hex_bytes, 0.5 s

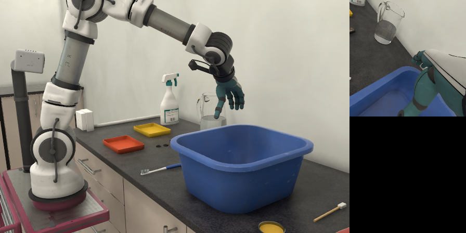R 160 237 1036, 0 100 0, 50 0 87, 96, tips 15 -28 114, 21 122 114, 4 123 115, -12 123 111. Camera 445, 0 23 97, 100 2 0

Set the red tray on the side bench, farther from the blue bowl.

BF6C489B07CE7F1A02000800800800800800800800800800800800800
